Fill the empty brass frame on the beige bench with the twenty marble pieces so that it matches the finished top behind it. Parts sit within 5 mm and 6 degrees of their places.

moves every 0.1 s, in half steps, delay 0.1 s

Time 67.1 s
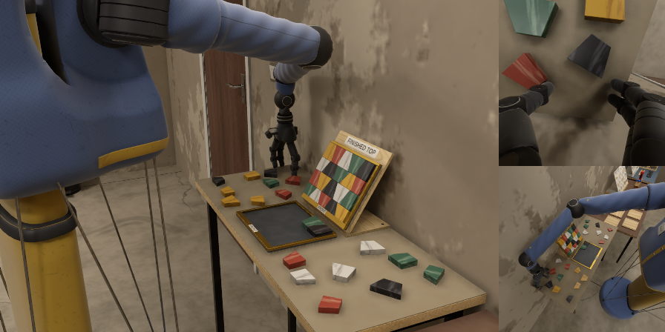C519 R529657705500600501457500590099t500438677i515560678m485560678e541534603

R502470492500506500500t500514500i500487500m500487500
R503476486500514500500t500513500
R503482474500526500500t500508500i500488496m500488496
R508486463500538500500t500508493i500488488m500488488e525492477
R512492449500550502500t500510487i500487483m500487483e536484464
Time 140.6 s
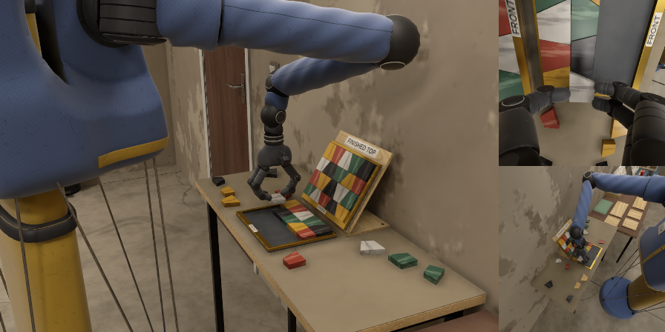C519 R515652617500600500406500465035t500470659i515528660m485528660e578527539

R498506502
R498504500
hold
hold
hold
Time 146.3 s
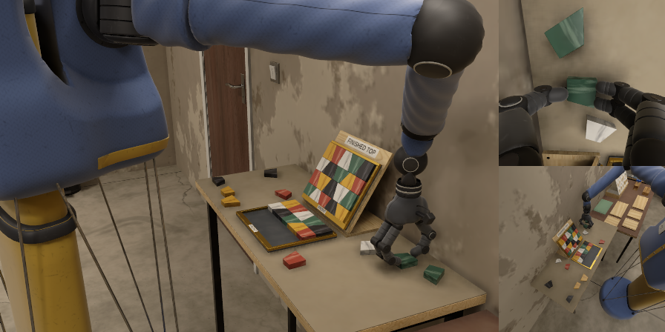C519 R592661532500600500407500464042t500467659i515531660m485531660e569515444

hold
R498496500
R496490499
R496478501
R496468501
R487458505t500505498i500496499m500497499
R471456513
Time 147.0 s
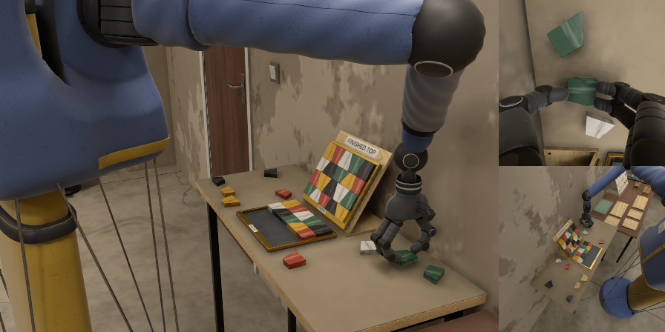C519 R591657531500600500407500464041t500467659i515531660m485531660e568513442

R448462524
R428472534t500507497i500495498m500495498
R405484544e513502527
R392490550e517506536
R385494552t500508497i500493498m500494498e520512545
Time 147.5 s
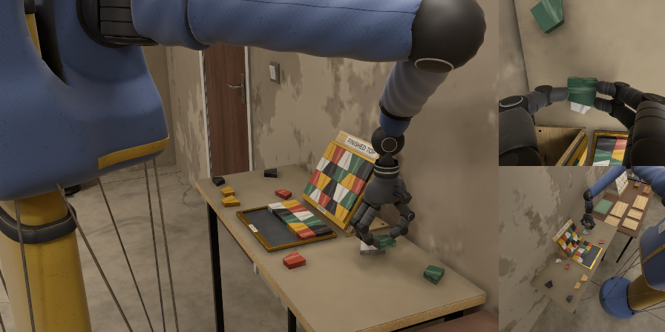C519 R573650540500600500407500464041t500468659i515531660m485531660e570513446

R383496552e522514551
R383498554e525518560
R383498554t500510496i500492497m500493497e525524570
R385496552500502502500e525522580
R390498551e523524588
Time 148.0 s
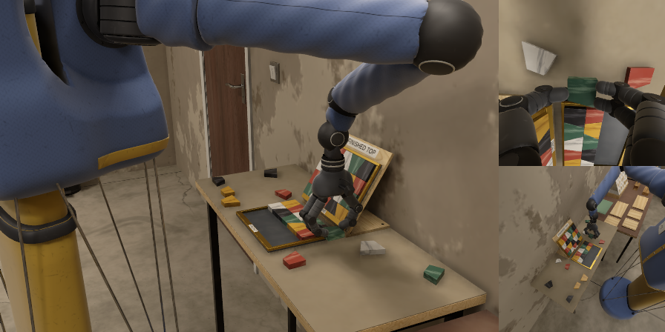C519 R543650554500600500407500465041t500468659i515531661m485531660e577518465

R403500546t500511495i500491496m500491497e518526581
R421502535e512520570
R446504524t500512495i500490496
R467506514
R483508505t500513494i500489496m500490496
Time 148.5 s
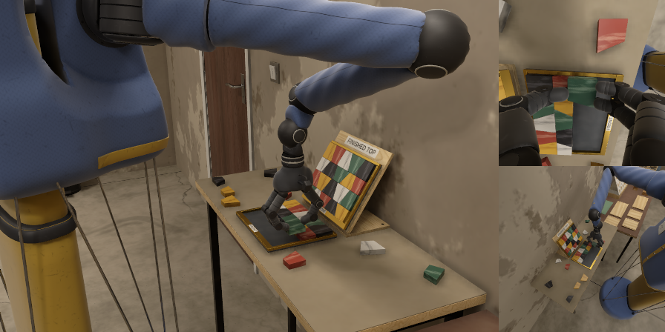C519 R523651564500600500406500465041t500468659i515531660m485531660e580523484

R491508502
R498508502
R498506502
hold
hold
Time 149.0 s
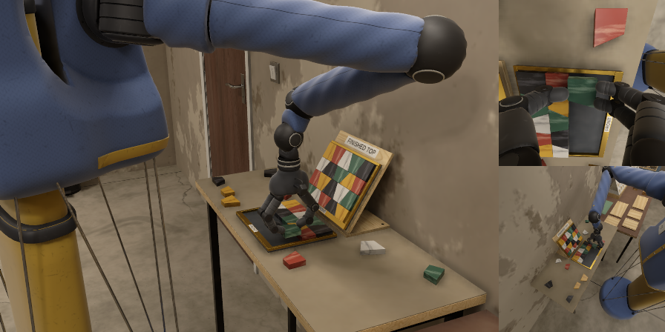C519 R522654564499600500406499465041t500468659i515531660m485531660e580525485

hold
R498506500
R500514500
R500512500
R498508502
R498506500
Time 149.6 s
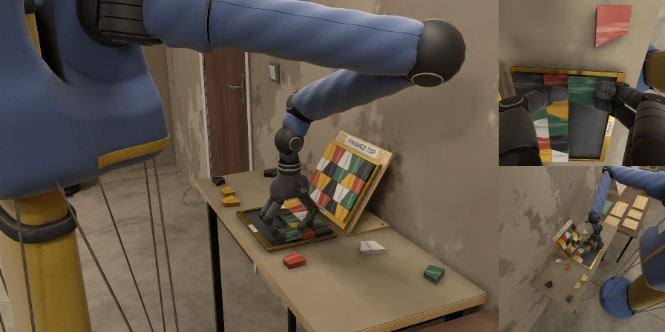C519 R522657564499600500406499465041t500468659i515531660m485531660e580527485

R500506500
R500506498
R500504498
hold
hold
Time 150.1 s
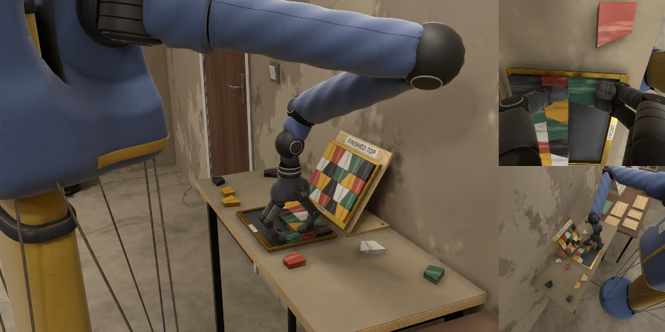C519 R522658564499600500406499465041t500468659i515531661m485531660e580528484

Rt500507497i500494498m500494498
R498496500t500500501i500499500m500499500
R498490500t500498500i500501500m500501500
R500480498500502498500t500499500
R505470495500508498500t500498500i500503500m500503500
R514466491500518500500t500497500i500504500m500504500
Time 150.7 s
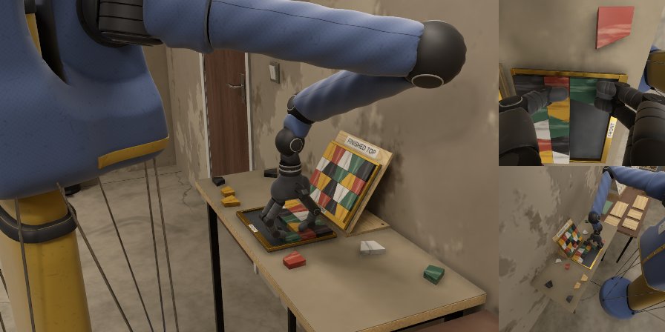C519 R523655563500600500405500468043t500467659i515532661m485532660e580526482

R532468484500534500500t500493506i500507506m500506506
R550474475500550500500i500505505e491470433
R566484466500566500500e485472422
R577490461500576500500t500499501m500501501e479480414
R582494459500582500500e477482414
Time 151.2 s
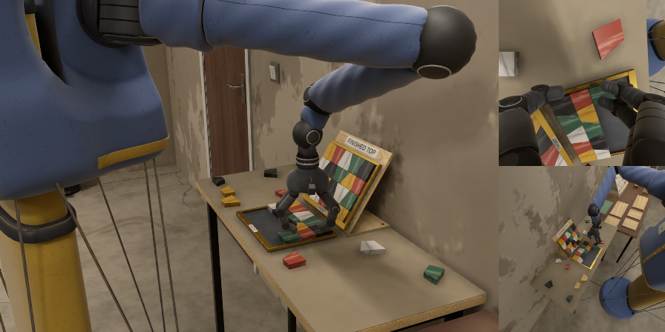C519 R538650556500600501401500517056t500460665i515538666m485538666e577519466

R582496457500582500500
R582498459500580500500
R579498461500578498500
R566498464498568498500
R553500472498554498500
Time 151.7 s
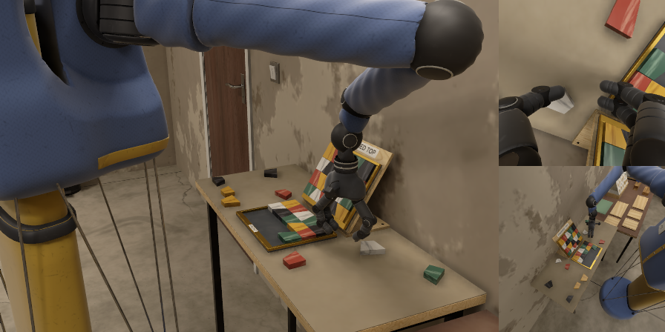C519 R560650545500600500437499578056t500460664i515538666m485539666e571517449

R536502483500538500500e491494482
R520506490500522500500
R509506496500510498500
R500506498500504498500
R498504500
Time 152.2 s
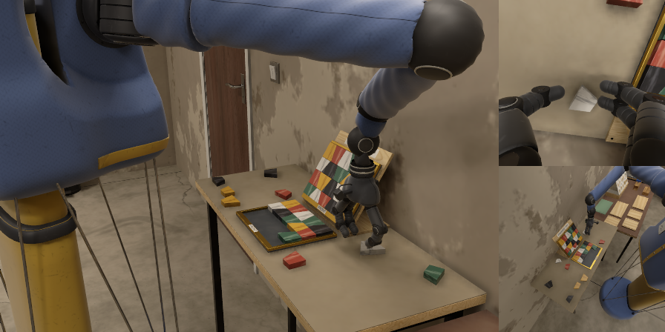C519 R566652542500600500455499589056t500460664i515538666m485539666e570516446

R498504502
hold
hold
hold
R498512500
R498528500
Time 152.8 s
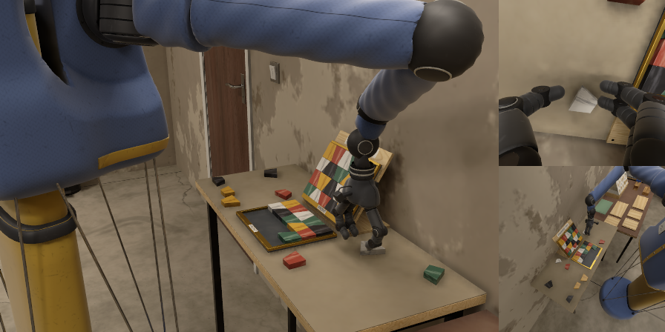C519 R566653542500600501455499589056t500460664i515538666m485539666e570517447

R498536500
R498534502
R498522502
R496512499
R499502496500510500500
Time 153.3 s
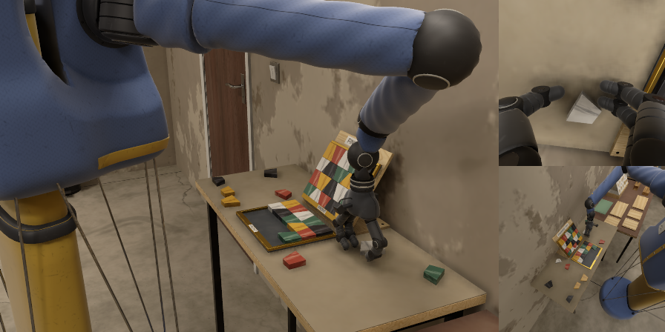C519 R566662543500600500455500589056t500460664i515538666m485539666e570521449

R502498492500522500500
R506496489500534498500
R507496487500540498500
R506498489500534500500e496496489
R504498493500524500500
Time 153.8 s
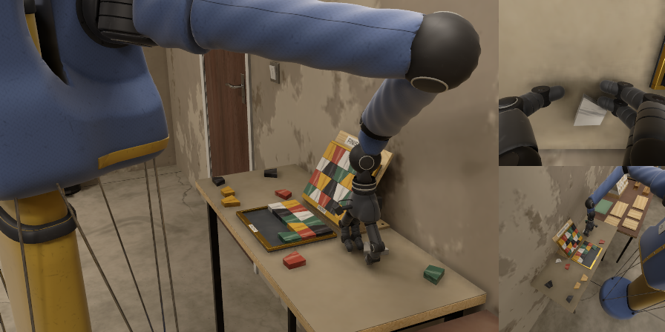C519 R567662540500600500479500598056t500460664i515538666m485539666e569521446

R501496496500514500500
hold
hold
R498498502
R498496502
R498488502
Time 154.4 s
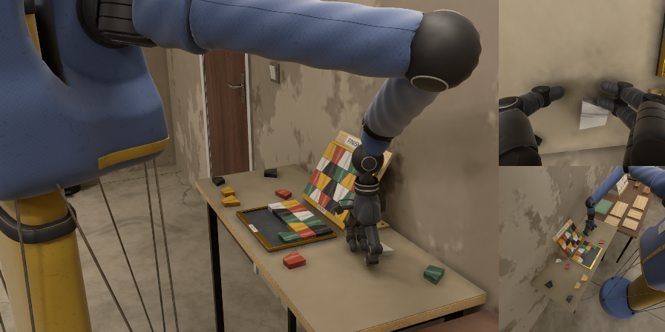C519 R568662539500600500487500599056t500460664i515538666m485539666e569521446

R498478502
R498470502
R498464502t500502497i500496494m500495494
R504462503t500504496i500499500m500499500
R513464509t500505499i500497500m500497500
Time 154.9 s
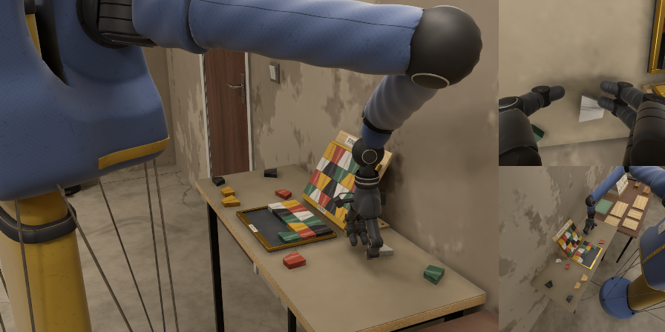C519 R568656540500600501487499599053t500461663i515536663m485536663e568518444

R525468519500502500500t500500499i500498497m500499497
R533476527500504500500t500502499i500499499m500499499
R533488527498504500500t500504500i500496498m500496498e514494529
R530496524t500499499i500500498m500500498
R521502518500502500500t500500501i500499499m500499499
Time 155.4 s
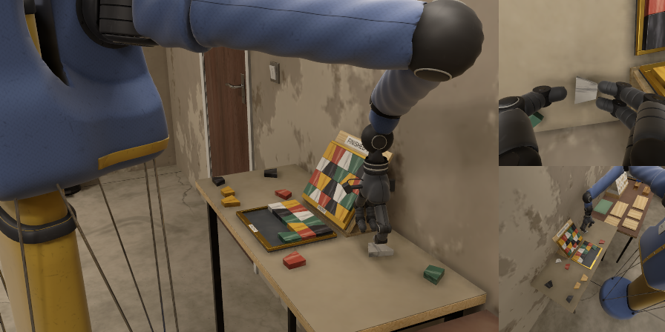C519 R576651545500600500489500599045t500466661i515534662m485534662e571516449

R510508510t500504498i500497498m500496498
R503510505t500500499i500500499m500501500
R500510502t500499498i500501499m500501499
R498508500
R498506500
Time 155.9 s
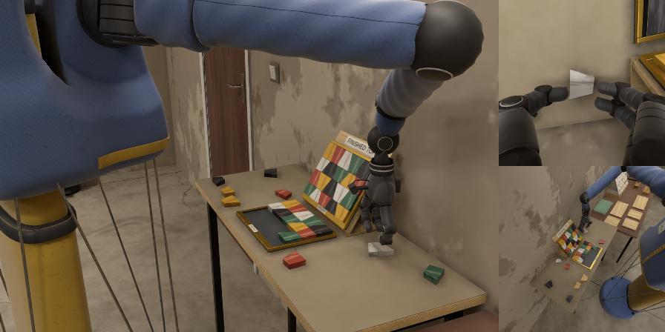C519 R579653547500600500490500599045t500465659i515533660m485533660e572518451

hold
R498500502
hold
hold
R496510499
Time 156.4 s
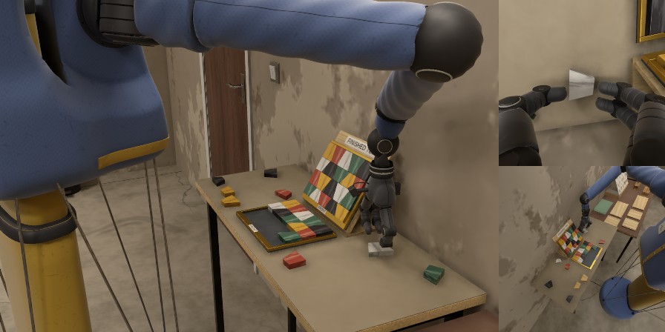C519 R579654547500600500490500599047t500464659i515534660m485534660e572518451

R496524499500502500500
R496530499
R498524502t500503499i500496500m500496500
R498516502t500504499i500495500m500495500
R496506499t500504500m500495500
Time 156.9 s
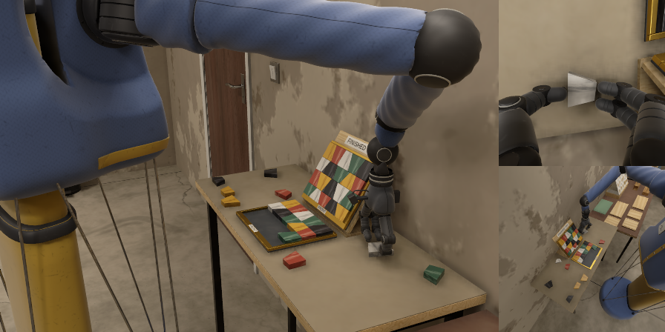C519 R579661547500600500491500600045t500466659i515532660m485533660e572521453

R496500499t500506500i500499500m500499500
Rt500504499i500498499m500498499
hold
Ri500497499m500497499
hold
hold
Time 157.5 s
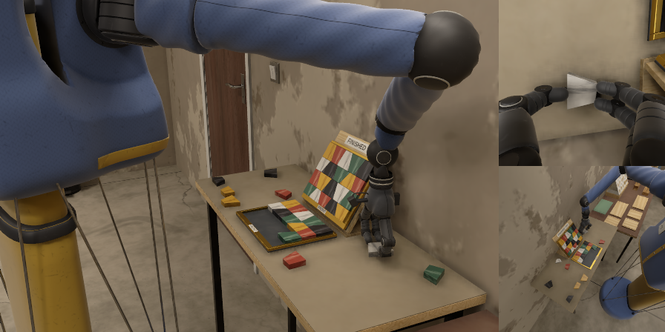C519 R579661547500600500491500600042t500467659i515531660m485531660e572521453

R498494502
R498488502
R496478501
R494468499
R486460499500492498500t500505498i500496499m500497499e499478494
R473458501498480500500e500482492
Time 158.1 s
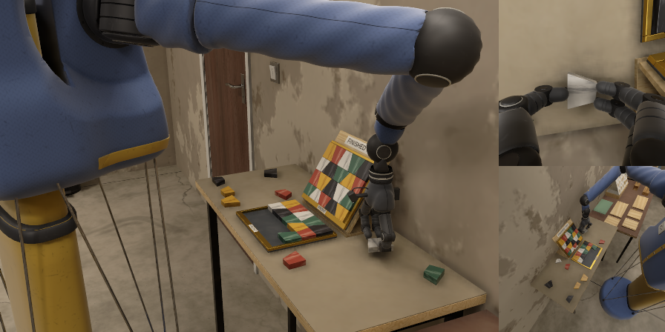C519 R578656547500600501489499599041t500467659i515531660m485531660e572518451

R454462505498462500500t500506498m500496499e500488498
R433472511500444500500i500495499m500495499e501494504
R414482523500428500500t500507497i500494498m500495498e508498520
R401490533500418502500m500494498e513508537
R400494543498416502500e520512553
